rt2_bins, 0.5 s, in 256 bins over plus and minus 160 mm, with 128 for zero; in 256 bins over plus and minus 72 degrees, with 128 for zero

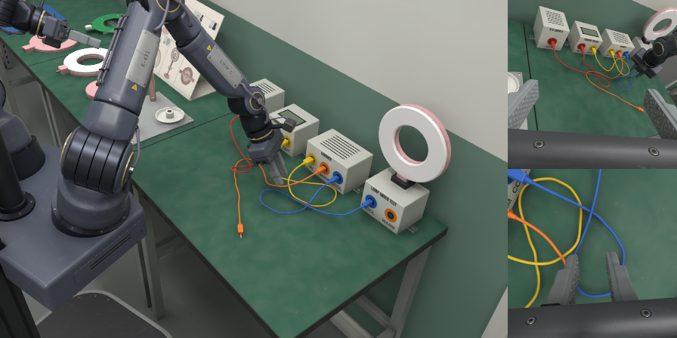R 471 -367 89, 11 -41 -90, -97 -25 -1, 28. L 372 143 344, 58 -70 -41, -57 -72 40, 110. Base. Camera -419 -875 934, 65 43 -63, 57 -82 2

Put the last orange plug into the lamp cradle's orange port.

0 79 145 126 128 128 70 190 128 128 128 128 128 128 0 128 128 128
